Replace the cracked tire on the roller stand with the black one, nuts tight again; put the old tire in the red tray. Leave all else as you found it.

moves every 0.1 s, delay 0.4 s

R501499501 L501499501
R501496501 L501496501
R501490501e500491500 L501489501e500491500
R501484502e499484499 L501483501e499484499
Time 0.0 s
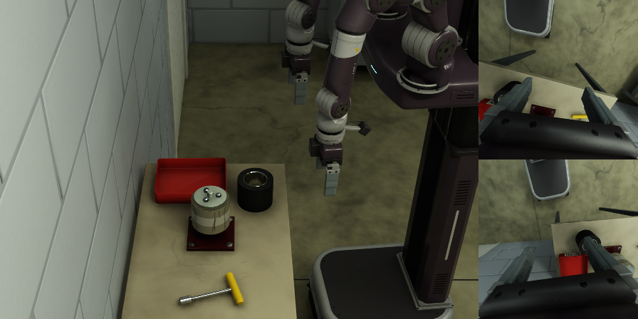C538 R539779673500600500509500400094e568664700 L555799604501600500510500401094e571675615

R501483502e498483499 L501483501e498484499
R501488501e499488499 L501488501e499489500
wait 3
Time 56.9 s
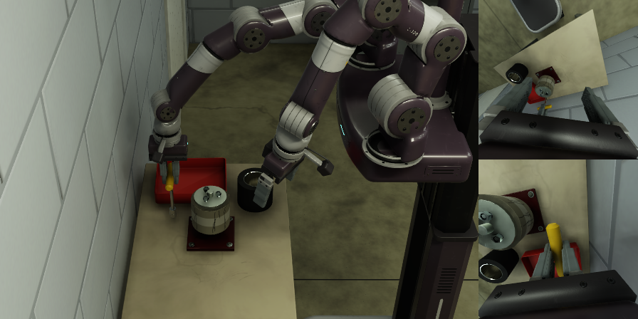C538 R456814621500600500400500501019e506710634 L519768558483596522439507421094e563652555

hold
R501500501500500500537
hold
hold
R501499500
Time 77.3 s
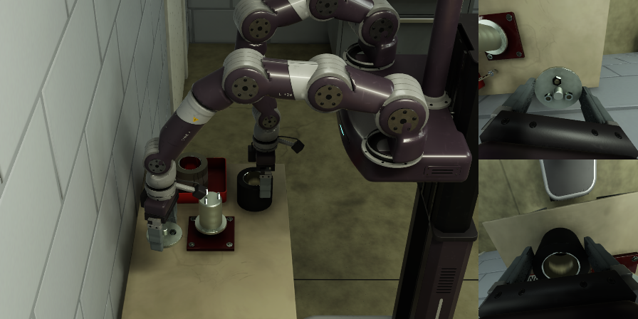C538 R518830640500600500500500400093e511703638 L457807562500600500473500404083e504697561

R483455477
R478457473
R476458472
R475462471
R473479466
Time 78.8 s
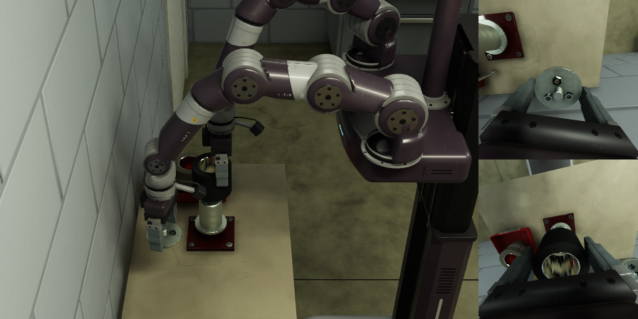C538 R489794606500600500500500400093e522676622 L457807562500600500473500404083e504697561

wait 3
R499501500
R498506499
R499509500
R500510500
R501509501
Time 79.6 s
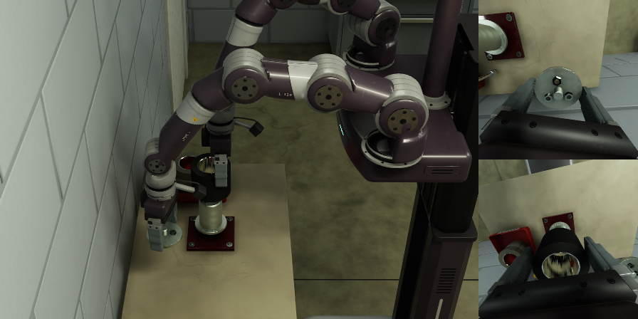C538 R489795606500600500500500400093e521677622 L457807562500600500473500404083e504697561

R502507501
R501505501
R501506500
R501511500
R501515501
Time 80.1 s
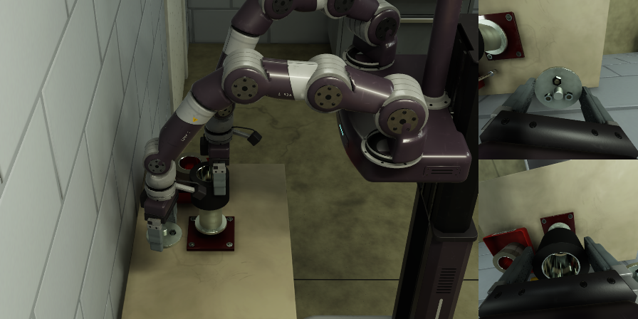C538 R488802606500600500500500400093e519683621 L457807562500600500473500404083e504697561

R501520501
R501522501
R501521501
R501517500
R501511500
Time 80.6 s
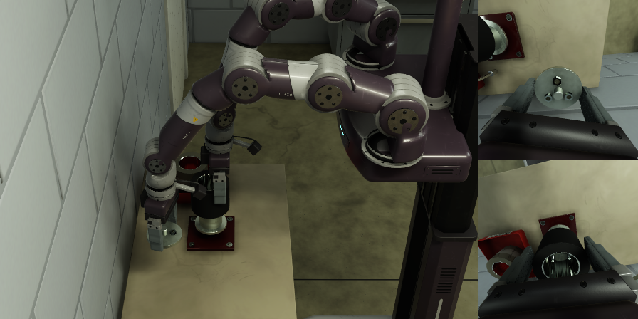C538 R488810606500600500500500400093e517690620 L457807562500600500473500404083e504697561

R501507500
R501504500
R501502501500500501510
R501500501
R501499501500500500500
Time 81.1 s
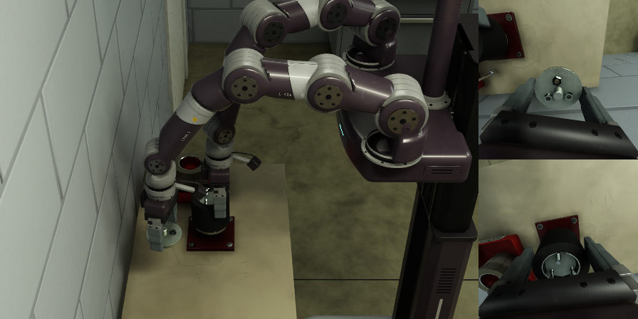C538 R489820606500600500500500400093e515699619 L457807562500600500473500404083e504697561

hold
hold
hold
hold
R505493500
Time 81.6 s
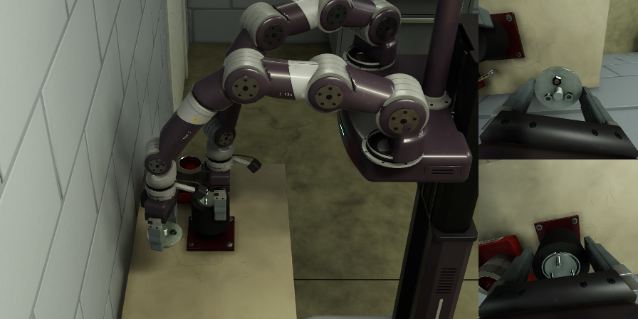C538 R489821606500600500499500400094e515700619 L457807562500600500473500404083e504697561

R509483501 L502498502
R509468506 L505498506
R507459514 L509498513
R505469532 L513498521
R504485548 L516498527
R504494555 L516498529
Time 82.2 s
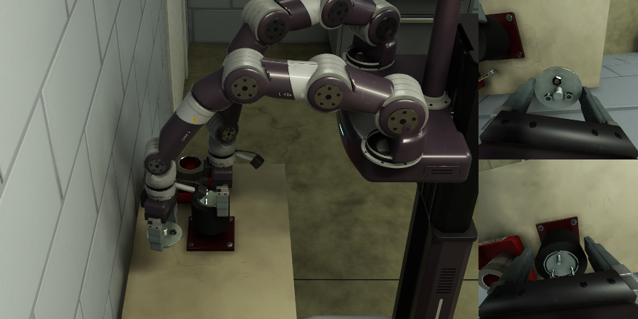C538 R491814606500600500499500400094e517692620 L458807563500600500473500404083e504696562

R504496556 L516499528
R504496556 L517499528
R504496555 L518498527
R504496549 L517498527
R505497540 L517499527
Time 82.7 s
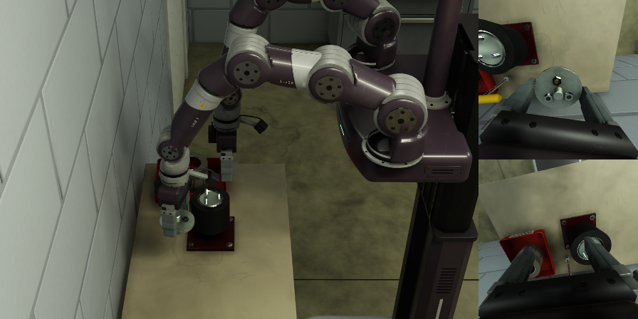C538 R493804633500600499500499400094e515681636 L467807578500600500473500404083e506692571

R503497530 L516498527
R502498520 L516499527
R501499510 L517499527
L517499526
L515501522
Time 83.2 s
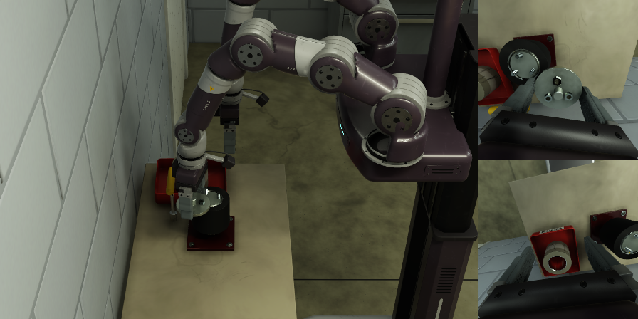C538 R494803654500600499500499400094e515678654 L475807592500600500473500404083e510689581

L511504517
L506505509
R501499499 L503505503
L501503500
hold
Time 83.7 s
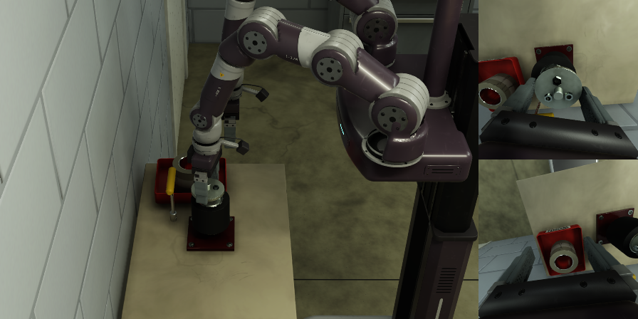C538 R495803657500600500500500400094e515678656 L482808605500600500473500404083e513689591

hold
hold
hold
hold
R501499499 L501499498
hold
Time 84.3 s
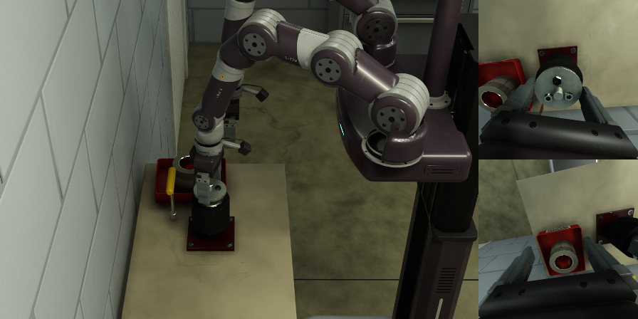C538 R495803657500600500500500400094e515678656 L483810606500600500473500404083e513691592

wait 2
R501499499 L502500499
L501501498
L501503498
L501505499
L501506500
L501506499
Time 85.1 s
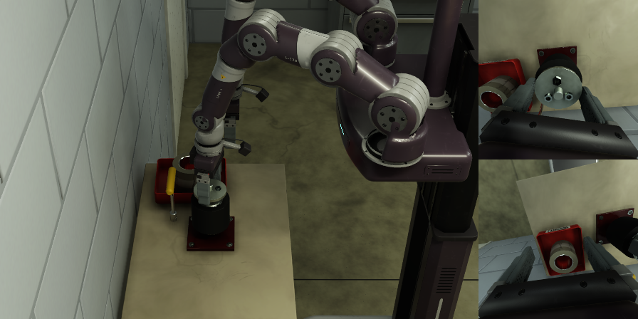C538 R495803656500600500499500400094e515678655 L483810605500600500473500404083e513691591

L501505499
L501504499
L501503499
L501502499
hold
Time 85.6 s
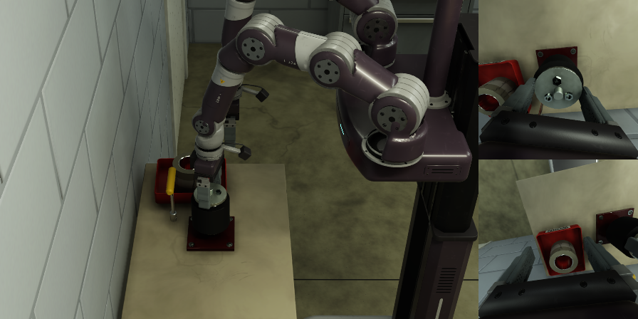C538 R494803656500600500500500400094e515678655 L483814605500600500473500404083e512694592

hold
hold
L501499499500500500511
hold
hold
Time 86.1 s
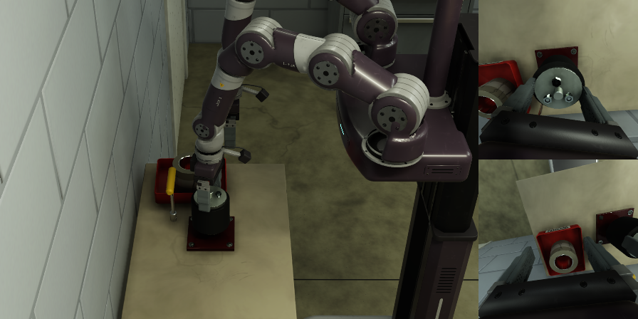C538 R494803656500600500499500400094e515678655 L483816605500600500473500404083e512695592

hold
L501495500
L501488500
L502479499
L503471497
L508467491501501501500
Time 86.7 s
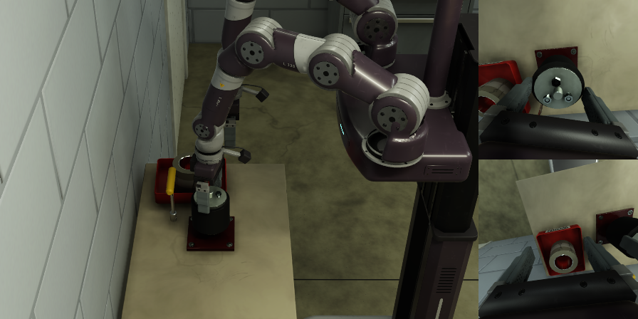C538 R494803656500600500500500400094e515678655 L483815605500600500473500404094e512695592

L516467480502504502500
R498499496500504500462 L523469471503507503500
R491499489500512500500e500502498 L528472466504508504500e512463475
R483499482500521500500e496507487 L529474464504508504500e515467472
R475500475500530500500e491507482 L529474462503509504500e523470468
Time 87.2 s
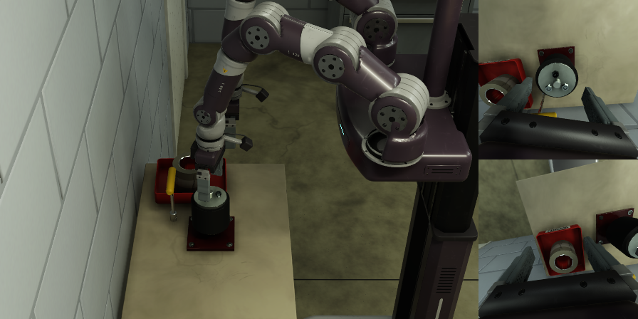C538 R494803656500600500500500400094e515678655 L485802602498600501472501404094e517680587

R470501471500536501500e492511480 L530475461503509504500e516486482
R469500470500537501500 L531475462504509505500
R469500471500537501500 L534473457504509505500
R471500470500537500500 L535475460503509505500
R469499470500538501500 L531477466503508504500
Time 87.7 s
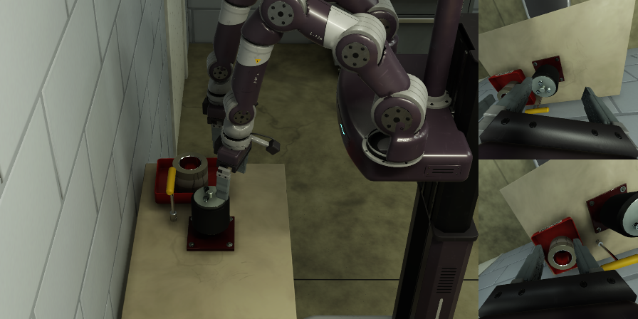C538 R485803648501600500463500407056e512682648 L499786584491599510457505410094e527662572

R468500471500538501500e495512491 L526481471502507503500e552495483
R470501474499535501500 L519485478502506502500e540497490
R476502477499530501500 L514489484501504500500e516494493
R479500482500523501500 L508493491500502500500e504494495
R486500488500516500500 Le500498498
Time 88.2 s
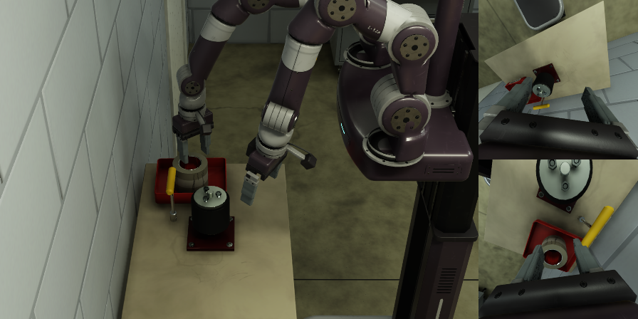C538 R468804631500600501411501455056e508691638 L515772564483597520443507418094e554653556

R493500493499510501500
R498499497 L502499501
hold
hold
hold
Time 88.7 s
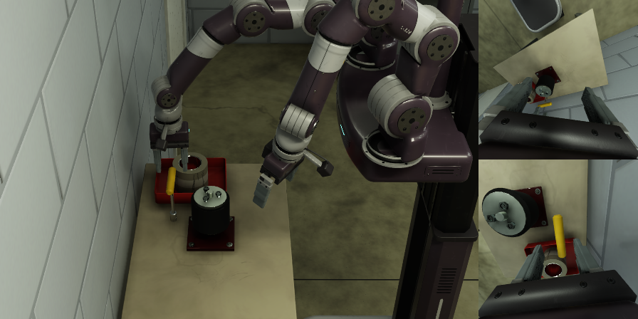C538 R456805621501600501400501499056e506701634 L519769558483596522439507421094e559651554

hold
R500499501
R500499502 L501500501
hold
L501499501
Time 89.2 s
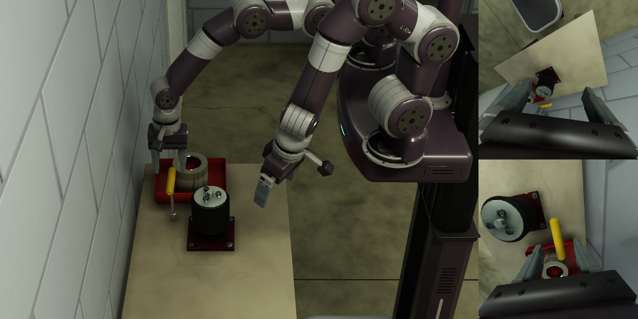C538 R456805621500600500400500500056e506701634 L519769558483596522439507421094e559651554

hold
hold
R501504500
R501510501
R501516501
R501519501
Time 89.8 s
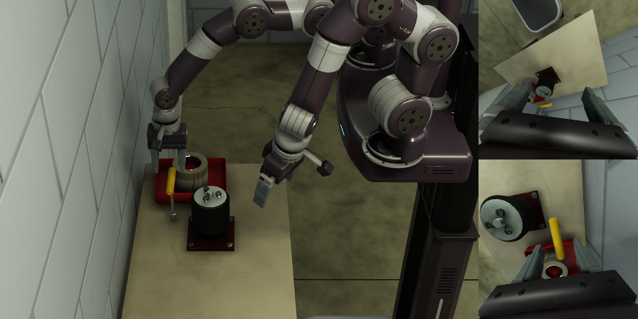C538 R456805621500600500400500500056e506701634 L519769558483596522439507421094e559651554

R501518500
R501515500
R501511501
R501507501500500500460
R501503500500500500460 L501499501
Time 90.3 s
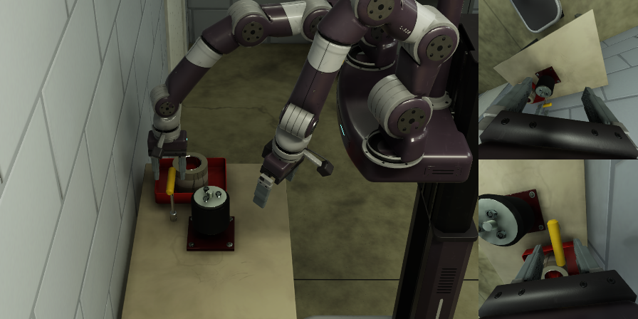C538 R456813621500600500400500500056e505709634 L519769558483596522439507421094e559651554

R501500500500500500465
hold
hold
hold
hold
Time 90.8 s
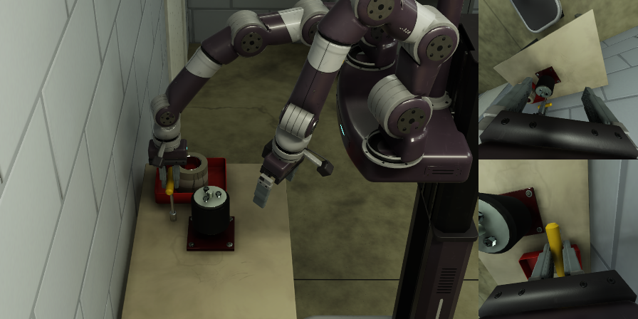C538 R455817621500600500400500500019e505713634 L519769558483596522439507421094e559651554

hold
hold
hold
R502499501
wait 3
R502490500
R502479500
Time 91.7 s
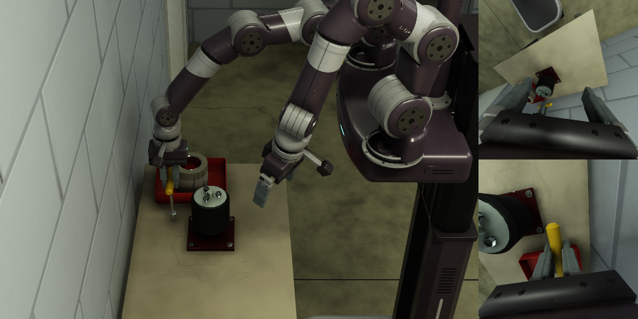C538 R456817621500600500400500500019e505712634 L519769558483596522439507421094e559651554

R503466500
R506455498
R513449495
R519449492
R521449491
R522451490501499500500
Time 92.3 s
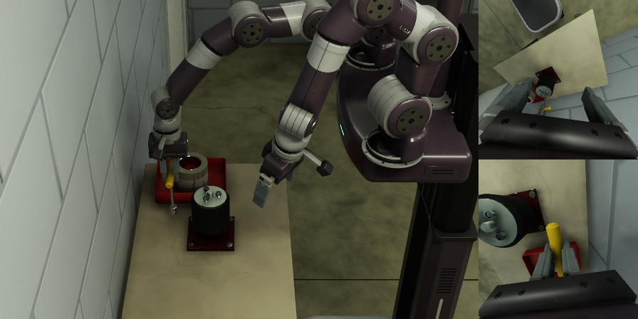C538 R457804621500600500400500500019e507699634 L519769558483596522439507421094e559651554

R526461487502494499500
R529471483504487498500
R531485479506480498500
R532495477507476498500
R532500477507475498500
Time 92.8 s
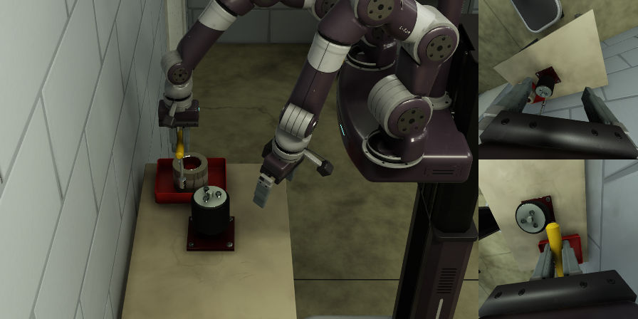C538 R466780616499600501400499498019e517674631 L519769558483596522439507421094e559651554

R531502478506477498500
R523504486504484498500
R512505493502491499500
hold
hold
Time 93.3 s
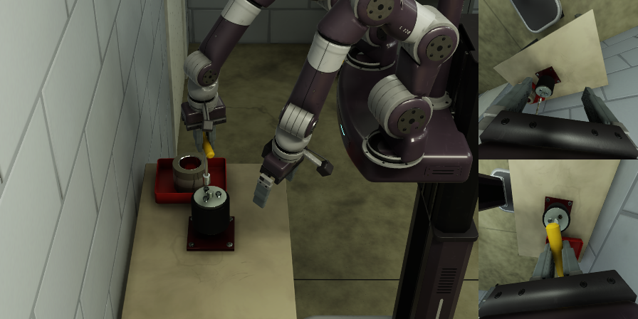C538 R483775604500599513409505459019e526669620 L519769558483596522439507421094e559651554

R501499501
R502499501500500500500
hold
hold
R500501501499500500500
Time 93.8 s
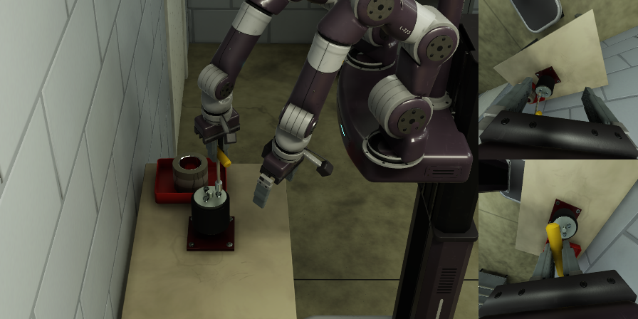C538 R487777600500599516414508449019e527670618 L519769558483596522439507421094e559651554

R500504501498500501500
R501505501
R501504502
R501503501
R501502501
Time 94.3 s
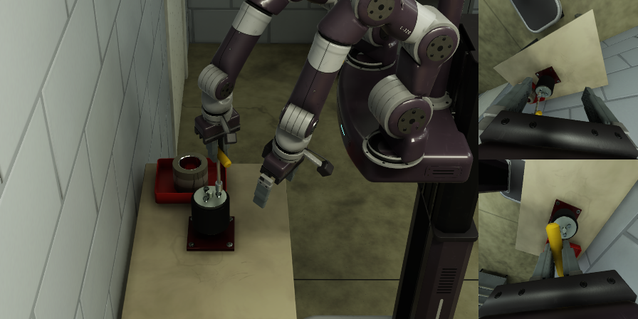C538 R487779600499599514414507449019e527670618 L519769558483596522439507421094e559651554

hold
R501499502
R501499503
R501499504
R501499504500497500500
